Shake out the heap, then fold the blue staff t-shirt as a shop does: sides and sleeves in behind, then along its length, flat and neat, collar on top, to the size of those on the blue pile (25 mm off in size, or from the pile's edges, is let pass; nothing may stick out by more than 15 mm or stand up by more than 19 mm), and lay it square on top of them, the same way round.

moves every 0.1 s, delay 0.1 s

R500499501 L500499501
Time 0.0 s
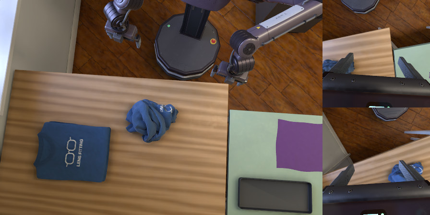C581 R467745358500600500594500465110e452675432 L574758320500600500594500465110e635679364

B503498503
B510492510
B520483521
R497502499 B530476530
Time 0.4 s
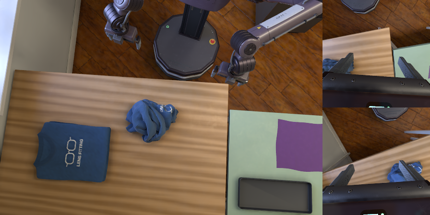C581 R467744355500600500594500467110e451675429 L575758319500600500594500467110e634678364

B538471537
B543467542
B546465545
L502499503 B546466545
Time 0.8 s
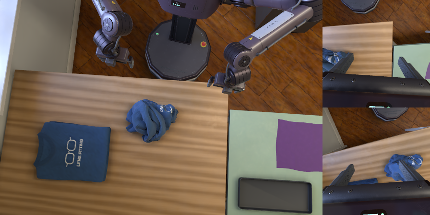C581 R458745331500600500598500479110e437675406 L570758309500600500598500478110e625678362

L502499503 B543468543
B538471539
B531476532
B523482523
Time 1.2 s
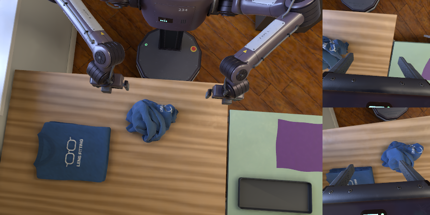C581 R455745309500600500600500490110e423675377 L569758299500600500599500490110e617679358

B513490513
hold
hold
hold
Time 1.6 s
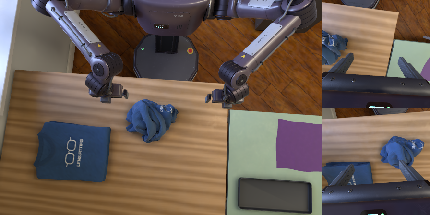C581 R454745300500600501600500495110e419675367 L568758296500600500600500495110e614679357

hold
hold
hold
hold
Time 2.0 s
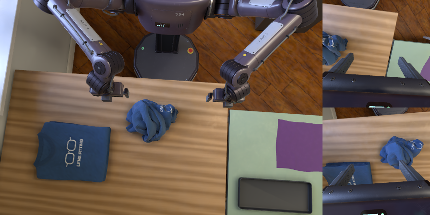C581 R455745300500600500600500495110e419675367 L569758296500600500600500494110e614679357

hold
hold
hold
R497498501499500500500 L497503499499503501460
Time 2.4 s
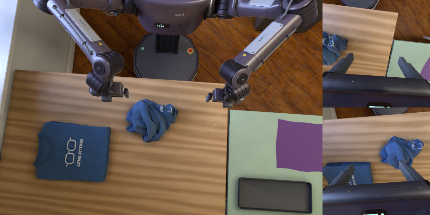C581 R455744300500600500600500495110e419675367 L569758296500600500600500494110e614679357

R493495500e502496505 L493507497498507502460
R488492501498500500500e503493510 L489510497497511503460
R486489501497500500500e502492513 L486513496497514504500
R485488501496500500500e501493512 L485514496497515504460e503510490
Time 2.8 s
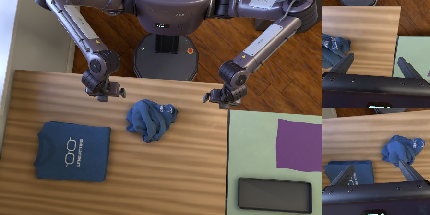C581 R452743300500600499600500495110e419673370 L566761295497600498599502484108e614680356

R485489501496500501500e500495510 L485514495496515504467e506515488
R485489501497500501500e501495510 L486514494496515504500e506518487
R485489500497500500500e503494511 L486514494496515504500e505517488
R485489500497500500500 L485513495496515504500e503514490
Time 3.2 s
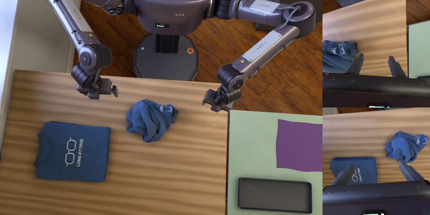C581 R444737300500600493600500495110e419671376 L559768291489599494591507459060e617686351

R485489501497500500500 L485513496496515504500e503514490
R485489502497500500500 L485514496496515504500e503515489
R485489501496500501500 L485514495496515504500
R485489500497501501500e502496508 L486514495496515505500
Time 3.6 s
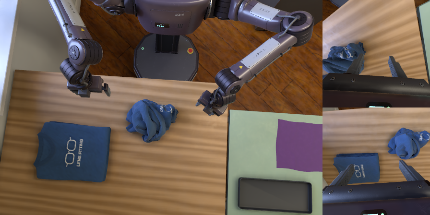C581 R438733300500599489600499495110e418670381 L553774289482598492580509441060e618692347

R485488501497500500500e506493509 L486513496497515505500
R486488501497500501500e504496509 L486513496497515504500
R486489501497500501500e501499506 L485514496496515504500
R485489501497500500500e499500505 L485514495496515504500
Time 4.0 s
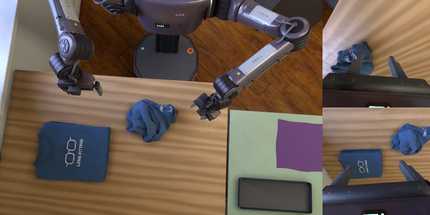C581 R431728300499599483600500495110e418668386 L545781286473596492561510421060e618695343

R485489501497500500500e499500505 L486513495496515504500
R485489501497500500500 L486513496496515504500e496513489
R486489501497501501500 L486513496496515505500e497517488
R486488501496501501500 L486514496496515505500e494515488
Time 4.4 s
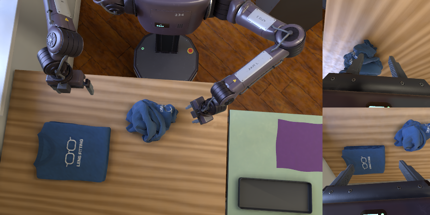C581 R424723299499598479600500495110e417668389 L538788284466594494540509409060e616699339

R486489501496500500500 L486514496496515504500
R485489501497500500500 L486513497496515504500
R485488501497500501500 L485513497496515504500
R486489501497500501500 L486514496496515504500
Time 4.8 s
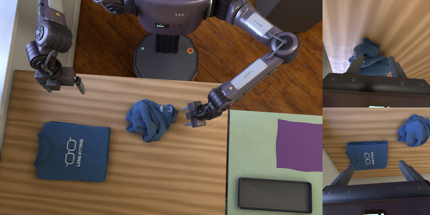C581 R418719299499597474600500494110e417668392 L533793282459591497519505402060e613705335

R486489501497500500500 L487513496497515504500
R489491501498500500500 L489510497497512504500
R493494501498500500500 L492507499498508503500
R497496501 L497503500499504501500
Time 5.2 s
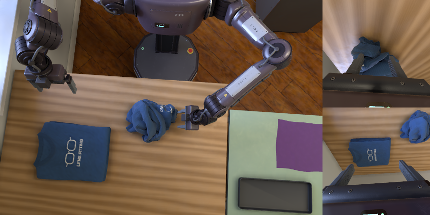C581 R411714299499595470600500494110e416668394 L526800280453588502496501400060e609708330

hold
hold
hold
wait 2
R502499502 L501499502
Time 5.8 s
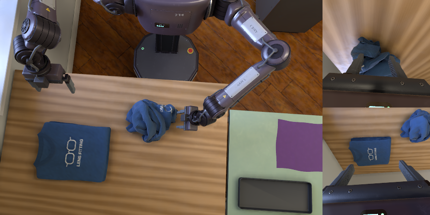C581 R411714299499595469600500494110e416668394 L526800280453588503494500400060e608709330

hold
hold
R501499502 L501499501
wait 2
L499503501
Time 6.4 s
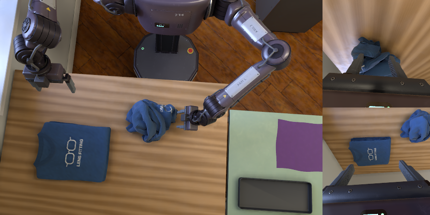C581 R411714299499595469600500494110e416668394 L526800280453588503494500400060e608708330

L496508501
L492513502
L490516501e489507492
L489517501e489507492
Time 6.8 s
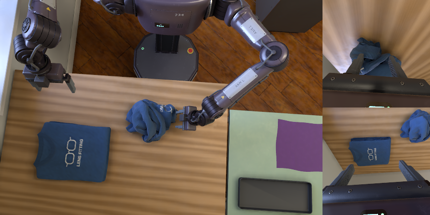C581 R411714299499595469600500494110e416668394 L524804280453588503494500400060e606710328

L490517501e489510492
L490517501e489511492
L490517501e488511492
L492514502
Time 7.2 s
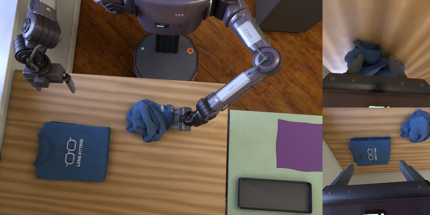C581 R411714299499595469600500494110e416668394 L519812280453588503494500400061e602714325

L495509501
L498504501
hold
hold
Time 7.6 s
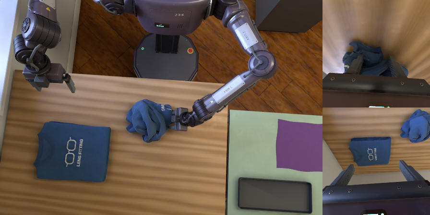C581 R411714299499595469600500494110e416668394 L516816280453588503494500400061e599717323

L500502501
L500504501
L501505501
L501506501
L501499501
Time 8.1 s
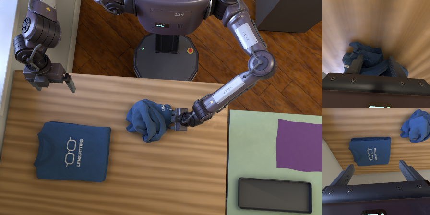C581 R411714299499595469600500494110e416668394 L516816280453588503494500400061e599717323

hold
hold
hold
hold
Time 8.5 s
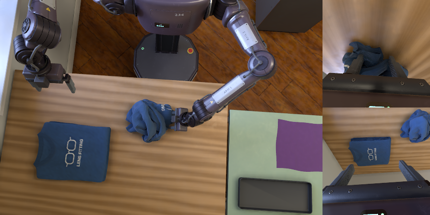C581 R411714299499595469600500494110e416668394 L516816280453588504494501400061e599717323

hold
hold
L500501501499500500490
L500501501499500500490
L501500501500500500490
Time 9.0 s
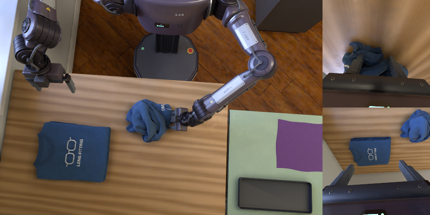C581 R411714299499595469600500494110e416668394 L516816280453588503494500400061e599717323

hold
hold
L501501501499499500490
L501501501499499500490
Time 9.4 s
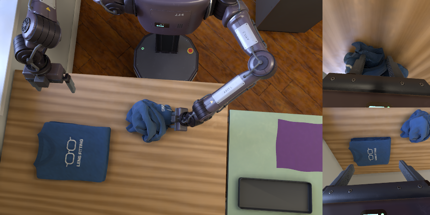C581 R411714299499595469600500494110e416668394 L516816280453588503494501400051e599717323

L501500501500500500490
L501501501500500500490
hold
L501500501499500500490
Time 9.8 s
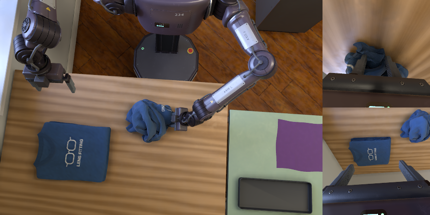C581 R411714299499595469600500494110e416668394 L516816280453588503494500400041e599717323

L501500500499500500490
L501501500500500500490
L501501501500500500490
L501500501500500500490
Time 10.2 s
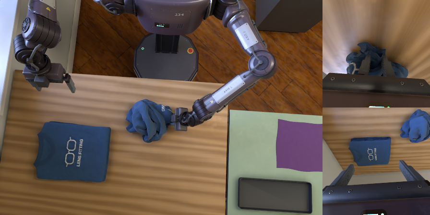C581 R411714299499595469600500494110e416668394 L516816280453588503494500400023e599717323

L501500501500500500490
L501501501499500500491
L501501501499500500493
L501501501500500500495
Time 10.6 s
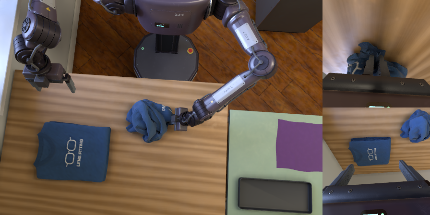C581 R411714299499595469600500494110e416668394 L516816280453588502494499400009e599717323

L501501501500500500495
hold
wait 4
R501497501 L501499502
R501492501e501493497 L501495502e497494499
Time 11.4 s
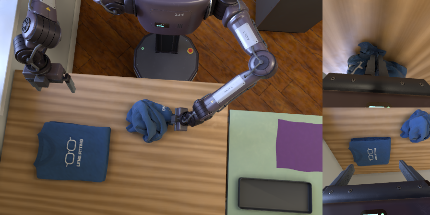C581 R411714299499595469600500494110e416668394 L516816280453588502494499400006e600717323

R501488501e500487497 L501489502e497488498
R501484502e499483497 L501484501e497485498
R501480502e500481497 L501480501e498482499
R501475502e503478496 L501476501500500500500e499479499
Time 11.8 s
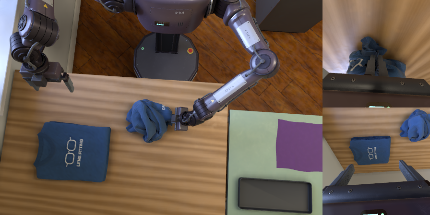C581 R411709299499595469600500494110e416663394 L516811280453588502494500400005e599712323

R501474501e504477495 L501474502e499479500
R502476501e503478495 L501475501e499479500
R502479501e502479496 L501478500e498481499
R501479501e501480496 L501479501e498481499
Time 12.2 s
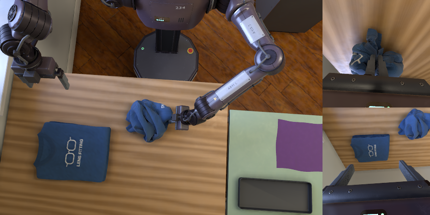C581 R411698299499595469600500494110e417653394 L516801280453588502494500400005e600702324

R500480502e500481497 L501480501e498482499
R501480502e500480497 L501480501e498482499
R501479502e501479496 L501479501e498481499
R501479501e501479496 L500479501e498481499
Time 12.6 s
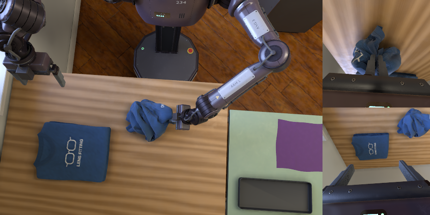C581 R411689299499595469600500494110e417645394 L516792280453588502494500400005e600693324

R502479501e501480496 L501479501e498481499
R502480501e501480496 L501479501e498482499
R501481502e500480497 L501480501e498482499
R501480502e500480497 L501480501e498481499
